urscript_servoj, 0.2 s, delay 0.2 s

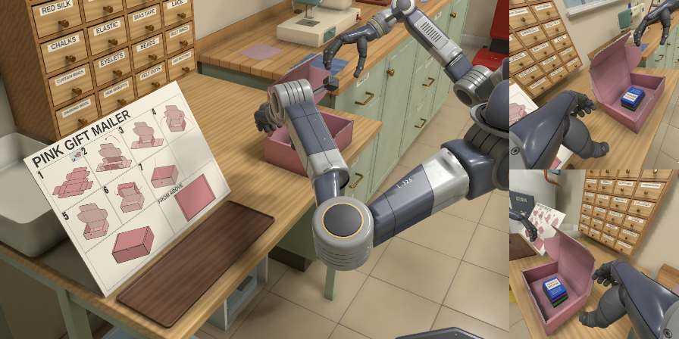R joints 50 62 -38 74 85 -85 -13, 573 -265 993, 0 49 -87, 87 42 24, 66, tips 15 6 125, 21 87 126, 4 87 125, -12 88 122, -27 90 109. L joints 51 75 -72 95 83 -58 14, 544 107 963, 1 -35 -94, -85 49 -19, 66, tips 15 -6 124, 21 -88 126, 5 -87 125, -13 -87 121, -27 -89 109. Torso joints 498. Base. Camera 25 1050 1554, 45 -71 -54, -84 -54 0
servoj([0.8764, 1.0849, -0.6590, 1.2976, 1.4753, -1.4844, -0.2348]) # right
rq_move(80) # right
set_thumb([0.015, 0.006, 0.125]) # right
set_index([0.021, 0.087, 0.126]) # right
set_middle([0.004, 0.087, 0.125]) # right
set_ring([-0.012, 0.088, 0.122]) # right
set_little([-0.027, 0.090, 0.109]) # right
servoj([0.8818, 1.3009, -1.2618, 1.6653, 1.4428, -1.0151, 0.2387]) # left
rq_move(80) # left
set_thumb([0.015, -0.006, 0.124]) # left
set_index([0.021, -0.088, 0.126]) # left
set_middle([0.005, -0.087, 0.125]) # left
set_ring([-0.013, -0.087, 0.121]) # left
set_little([-0.027, -0.089, 0.109]) # left
set_torso([0.498])
set_base([0.000, 0.000, 0.0000])

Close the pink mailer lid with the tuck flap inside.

servoj([0.7683, 1.1620, -0.6120, 1.0174, 1.5530, -1.4699, -0.3560]) # right
rq_move(79) # right
set_ring([-0.013, 0.088, 0.122]) # right
servoj([0.5965, 1.3135, -1.0971, 1.1266, 1.7814, -1.0846, -0.1931]) # left
set_middle([0.005, -0.088, 0.125]) # left
